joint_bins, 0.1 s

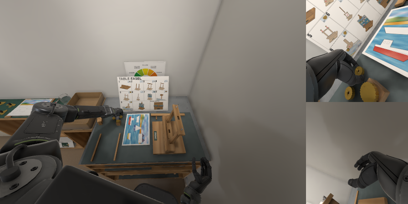R joints -34 21 -41 118 71 67 27, 311 -139 211, 93 29 21, 32 -94 -12, 36, tips 13 15 105, 18 64 105, 3 63 105, -11 64 102, -23 66 92. L joints 61 58 -109 68 49 -10 50, 529 422 24, 0 0 -100, -100 4 0, 13, tips 13 -21 104, 13 -56 105, 5 -37 63, -8 -34 56, -18 -33 50. Torso joints 851. Base. Head 17 46. Camera 129 25 722, 66 20 -72, 29 -96 0

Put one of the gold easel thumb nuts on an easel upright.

128 128 128 128 128 128 128 113 128 128 128 128 128 128 128 128 128 128 128 128 128 128 128 128 129 128 129 128 127 128 0 128 126 127 128 130 127 128 128 128 128 128 128 128 128 128 128 128 128 128 128 128
